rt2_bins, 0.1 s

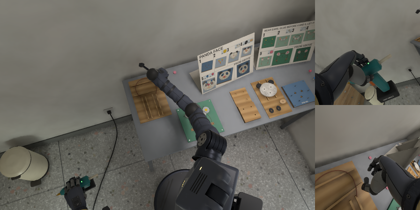R 475 -638 104, 9 4 -99, -32 -95 -7, 12, tips 17 28 106, 17 66 108, 6 43 74, -10 40 67, -21 39 59. L 578 135 312, 42 -38 -83, -62 55 -56, 35, tips 16 -24 124, 21 -74 126, 4 -75 125, -12 -75 122, -26 -70 109. Base. Camera 197 81 1440, 15 -37 -92, -94 -35 -1

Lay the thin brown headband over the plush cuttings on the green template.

0 136 125 117 122 123 111 224 128 128 128 128 128 128 128 128 128 128 128 128 128 128 128 128 128 128 128 128 128 200 128 128 128 128 128 128 128 128 128 128 128 128 128 128 128 128 128 128
